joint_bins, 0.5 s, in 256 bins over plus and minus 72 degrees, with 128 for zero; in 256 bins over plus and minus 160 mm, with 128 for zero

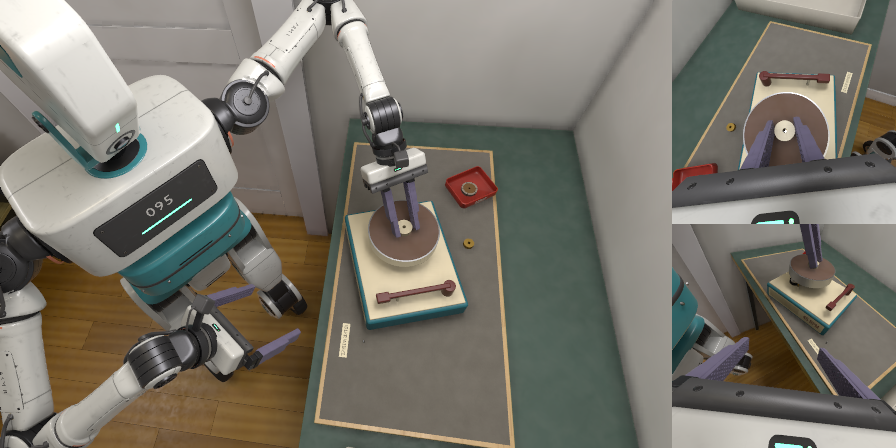R joints 45 33 -50 127 -101 76 -17, 328 35 167, -4 71 -71, 100 6 0, 128. L joints 50 110 -61 133 -91 43 8, 383 380 157, 49 -19 -85, -35 -94 0, 36. Torso joints 367. Base. Camera 642 -14 963, -40 31 -86, 68 73 -6

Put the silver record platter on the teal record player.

128 128 128 128 128 128 128 255 127 127 127 128 125 126 130 0 128 128 128 128
